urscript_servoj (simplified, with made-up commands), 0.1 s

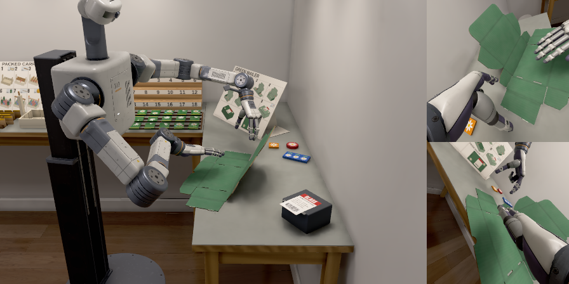R joints 49 17 -96 119 -2 -74 63, 381 114 836, 29 10 -95, 68 67 28, 28, tips 55 104 75, 27 142 99, 5 153 103, -17 145 97, -40 123 85. L joints 58 68 -63 91 104 -63 -29, 523 340 914, -21 -8 -97, -69 72 8, 96, tips 15 12 123, 23 -105 124, 7 -107 126, -10 -40 66, -21 -39 59. Torso joints 699. Base. Camera 736 -1294 1594, -19 89 -40, 98 21 0
right: servoj([0.8610, 0.2892, -1.6681, 2.0804, -0.0414, -1.2831, 1.0921])
right: rq_move(180)
right: set_thumb([0.055, 0.104, 0.075])
right: set_index([0.027, 0.142, 0.099])
right: set_middle([0.005, 0.153, 0.103])
right: set_ring([-0.017, 0.145, 0.097])
right: set_little([-0.040, 0.123, 0.085])
left: servoj([1.0104, 1.1873, -1.1015, 1.5829, 1.8163, -1.1052, -0.4981])
left: rq_move(0)
left: set_thumb([0.015, 0.012, 0.123])
left: set_index([0.023, -0.105, 0.124])
left: set_middle([0.007, -0.107, 0.126])
left: set_ring([-0.010, -0.040, 0.066])
left: set_little([-0.021, -0.039, 0.059])
set_torso([0.699])
set_base([0.000, 0.000, 0.0000])

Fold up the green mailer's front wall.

right: servoj([0.7717, 0.2474, -1.6709, 2.1061, -0.2125, -1.4522, 1.2042])
right: rq_move(178)
right: set_index([0.026, 0.144, 0.097])
right: set_middle([0.004, 0.153, 0.102])
right: set_ring([-0.018, 0.145, 0.097])
right: set_little([-0.040, 0.123, 0.086])
left: servoj([1.0147, 1.2601, -1.1109, 1.7929, 1.6970, -1.0486, -0.4570])
left: set_index([0.023, -0.106, 0.124])
left: set_middle([0.006, -0.107, 0.125])
left: set_ring([-0.010, -0.040, 0.067])
